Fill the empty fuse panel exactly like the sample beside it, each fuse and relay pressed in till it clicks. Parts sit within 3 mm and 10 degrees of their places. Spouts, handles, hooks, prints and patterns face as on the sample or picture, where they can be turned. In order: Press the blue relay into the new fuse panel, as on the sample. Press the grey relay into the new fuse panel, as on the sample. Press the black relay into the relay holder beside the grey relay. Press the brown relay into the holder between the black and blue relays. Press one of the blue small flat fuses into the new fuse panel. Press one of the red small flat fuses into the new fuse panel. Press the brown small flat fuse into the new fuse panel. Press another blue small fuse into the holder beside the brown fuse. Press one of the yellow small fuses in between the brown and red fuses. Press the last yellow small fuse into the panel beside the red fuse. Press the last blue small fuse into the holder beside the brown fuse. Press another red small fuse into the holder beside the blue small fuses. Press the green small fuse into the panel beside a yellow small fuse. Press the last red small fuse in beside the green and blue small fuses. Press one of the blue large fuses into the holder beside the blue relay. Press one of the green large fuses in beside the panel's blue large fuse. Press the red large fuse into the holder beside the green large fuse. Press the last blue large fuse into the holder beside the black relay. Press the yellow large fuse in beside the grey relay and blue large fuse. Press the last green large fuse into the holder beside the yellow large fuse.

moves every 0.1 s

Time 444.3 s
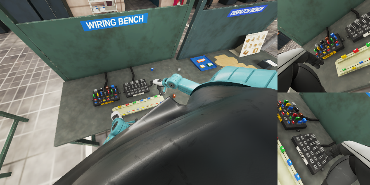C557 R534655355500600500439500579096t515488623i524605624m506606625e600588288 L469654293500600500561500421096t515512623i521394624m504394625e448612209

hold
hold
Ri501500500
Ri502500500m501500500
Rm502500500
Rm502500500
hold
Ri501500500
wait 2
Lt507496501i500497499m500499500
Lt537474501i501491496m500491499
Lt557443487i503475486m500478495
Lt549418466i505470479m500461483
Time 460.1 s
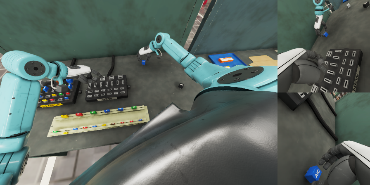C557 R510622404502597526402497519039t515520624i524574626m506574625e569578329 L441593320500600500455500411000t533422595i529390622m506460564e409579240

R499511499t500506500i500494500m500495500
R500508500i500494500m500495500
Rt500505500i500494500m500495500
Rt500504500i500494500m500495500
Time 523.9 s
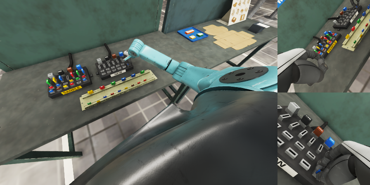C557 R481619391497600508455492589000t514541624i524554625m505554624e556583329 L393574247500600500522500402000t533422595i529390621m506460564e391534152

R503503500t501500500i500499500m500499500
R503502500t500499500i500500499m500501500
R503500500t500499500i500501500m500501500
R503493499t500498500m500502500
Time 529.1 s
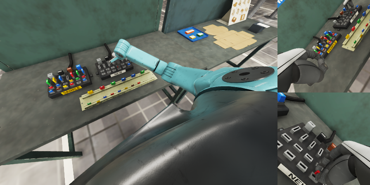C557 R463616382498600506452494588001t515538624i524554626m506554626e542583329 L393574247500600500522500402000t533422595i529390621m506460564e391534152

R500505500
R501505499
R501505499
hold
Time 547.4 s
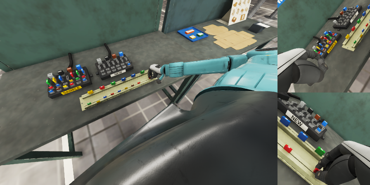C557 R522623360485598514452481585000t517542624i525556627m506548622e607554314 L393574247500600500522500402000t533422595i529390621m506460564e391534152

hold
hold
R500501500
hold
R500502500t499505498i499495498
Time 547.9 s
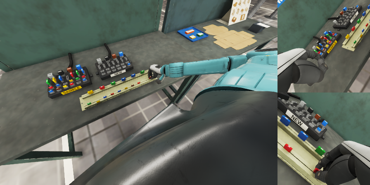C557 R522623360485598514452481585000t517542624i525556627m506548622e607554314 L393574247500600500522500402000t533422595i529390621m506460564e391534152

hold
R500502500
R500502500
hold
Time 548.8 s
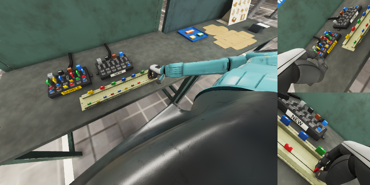C557 R522623360485598514452481585000t517543623i526557627m506548623e607555314 L393574247500600500522500402000t533422595i529390621m506460564e391534152

Rt500499500i500501500m500501500
Rt500498500i500501499m500502500
Rt500498500i500502499m500503500
Rt500497500i500502499m501503500
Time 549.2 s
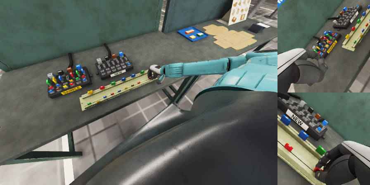C557 R522624360485598514452481585000t518541623i526559626m506549622e607555313 L393574247500600500522500402000t533422595i529390621m506460564e391534152

Rt499494501i500506500m501509501
Ri499504500m500510502
Rt498495501i498501500m500508502
Rt498496500
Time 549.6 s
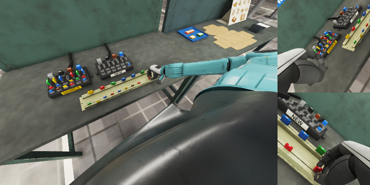C557 R522624360485598514452481585011t517535624i525563626m506559624e607555313 L393574247500600500522500402000t533422595i529390621m506460564e391534152

Rt499497500m500502501
hold
hold
R500497500
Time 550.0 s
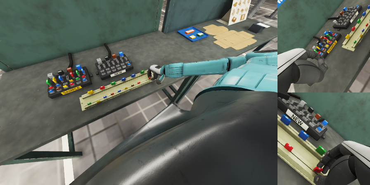C557 R522624360485598514452481585014t516532624i524562626m506561625e607555313 L393574247500600500522500402000t533422595i529390621m506460564e391534152

R500494501500501499500
R500492505496502494500
R500491507492502489500
R499494505493501492500
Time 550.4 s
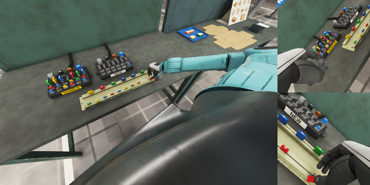C557 R522621362494599509452490587014t516532624i524562626m506561625e605555316 L393574247500600500522500402000t533422595i529390621m506460564e391534152

R499498501497500497500
hold
hold
hold
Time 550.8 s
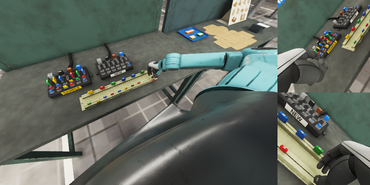C557 R522620362497600506452493588014t516532624i524562626m506561625e604556317 L393574247500600500522500402000t533422595i529390621m506460564e391534152

hold
hold
hold
hold
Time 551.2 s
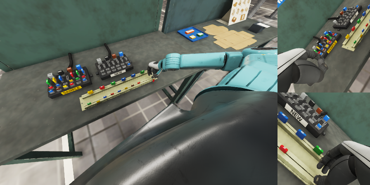C557 R522620362497600506452493588014t516532624i524562626m506561625e604556317 L393574247500600500522500402000t533422595i529390621m506460564e391534152

hold
hold
R490498493
R479496486
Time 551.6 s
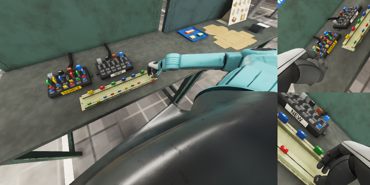C557 R520620361497600506452493588014t516532624i524562626m506561625e603558317 L393574247500600500522500402000t533422595i529390621m506460564e391534152

R474495483
R476495484
R485497490
R495499496
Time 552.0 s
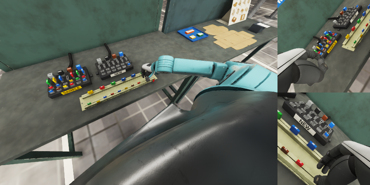C557 R511618354497600506452493588014t516532624i524562626m506561625e597570317 L393574247500600500522500402000t533422595i529390621m506460564e391534152

hold
hold
hold
Rt499495501i500506501m500497498
Rt499482503i498521503m499486486
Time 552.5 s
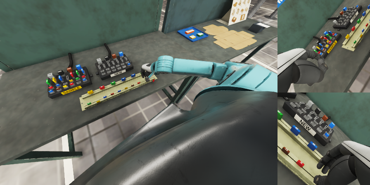C557 R511618354497600506452493588016t515531624i524563626m506561625e597570316 L393574247500600500522500402000t533422595i529390621m506460564e391534152

Rt500468502i497534501m499482468
Rt500463498i494535496m499489459
Rt500473496i494522495m501498468
Ri494511496m501501483
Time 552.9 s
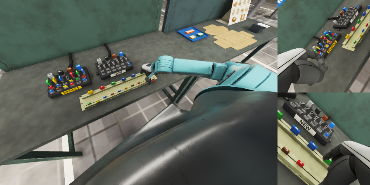C557 R511618354497600506452493588064t515493625i518600626m505544581e597570316 L393574247500600500522500402000t533422595i529390621m506460564e391534152

Rt500494498i497506498m501500493
hold
R500500500500499500500t501502501i500496501
R502501501500493500500t501508501i500489501
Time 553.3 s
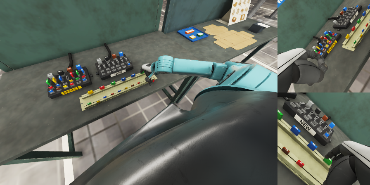C557 R511618354497600506452493587071t515488623i515604624m506544575e597570317 L393574247500600500522500402000t533422595i529390621m506460564e391534152

R505503502499486499500t500513501i500488501
R507503502499483499500t500513499i500488495
R507502502499482500500t500511494i500488488
R507502502499482500500t500512487i501487483
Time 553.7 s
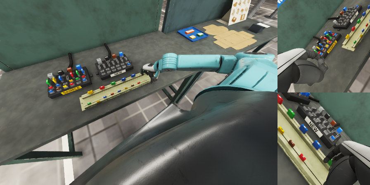C557 R514619355496600504433495574045t516504623i515585620m506544575e602559318 L393574247500600500522500402000t533422595i529390621m506460564e391534152

R507502502499482500500t500511484i501490487
R507502502500482500500t501510488i501490494
R507502502500482499500t501512494i501491499
R507502503499482499500t501510498i500495500
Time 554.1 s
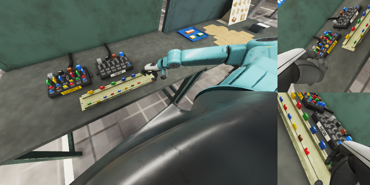C557 R517620356496600503415496553024t517519607i517571608m506544575e604548319 L393574247500600500522500402000t533422595i529390621m506460564e391534152

R507502503499482499500t500504499i500497500
R506502502500482499500
R506503502500482499500t500499500
R507503501500482499500t500502500
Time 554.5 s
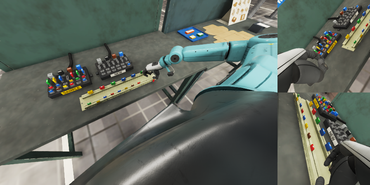C557 R520621357497600501404497529018t517523606i517568608m506544575e603547320 L393574247500600500522500402000t533422595i529390621m506460564e391534152

R506502501500482500500t500500499i500498500m500500499
R506502502499482500500t500501500i500499500
R506502502499482499500i500499500
R506502502500481499500t501503500i501497499m500500498
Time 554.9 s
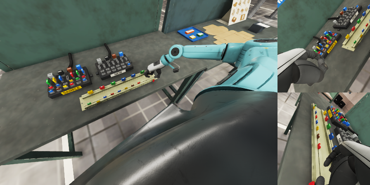C557 R522622357498600500400498506017t517524606i517567608m506544574e602551320 L393574247500600500522500402000t533422595i529390621m506460564e391534152

R507502502501481499500t501501500i500501500m500500501
R507503501500482499500
R507503501500482499500
R506502502500482499500
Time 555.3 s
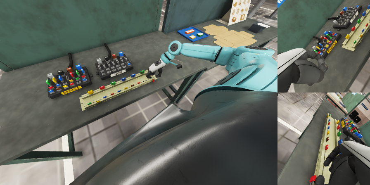C557 R525623358499600500403499475016t518526606i517568608m506544574e599558321 L393574247500600500522500402000t533422595i529390621m506460564e391534152

R505502502500484499500
R503501501500490499500
hold
hold
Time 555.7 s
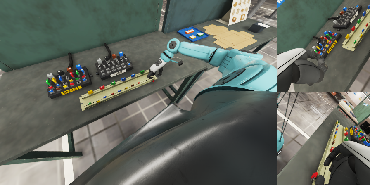C557 R527623359500600499408500460016t518526606i517568608m506544575e596562322 L393574247500600500522500402000t533422595i529390621m506460564e391534152

R501506500501499500500
R502512500501498500500
R502515499500497500500
R502514499500497500500
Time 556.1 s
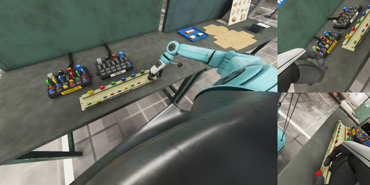C557 R527627359500600500409500458016t518526606i517568608m506544575e595564322 L393574247500600500522500402000t533422595i529390621m506460564e391534152

R501511500500498500500
R500508500
R500504500
hold
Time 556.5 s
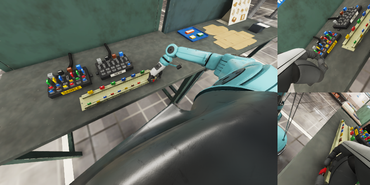C557 R528631359500600500410500456016t518526606i517568608m506544575e594566322 L393574247500600500522500402000t533422595i529390621m506460564e391534152

R500500500
Rt500503500i500497500
Rt500505500i500495500
hold
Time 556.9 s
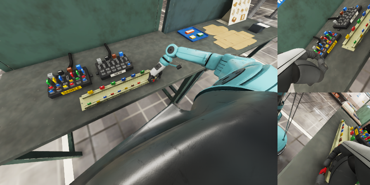C557 R528631359500600500410500456011t518529606i517565608m506544575e594566322 L393574247500600500522500402000t533422595i529390621m506460564e391534152

Ri501495500
Rt500502500i501495500
Ri501495500
Rt500502500i500495500
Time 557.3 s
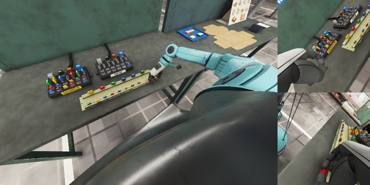C557 R528631359500600500410500456005t518532606i519559608m506544575e594566322 L393574247500600500522500402000t533422595i529390621m506460564e391534152

Rt500503500i500495500
Rt500504500i500495500
Rt500501500i500499500
Rt500501499i500498498m500500498
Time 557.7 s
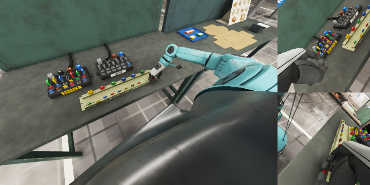C557 R528631359500600500410500456002t517533607i518557609m506544574e594566322 L393574247500600500522500402000t533422595i529390621m506460564e391534152

Rm500500497
Rt501503499i501496498m500500497
Rm500500497
Rt500501500m500500497
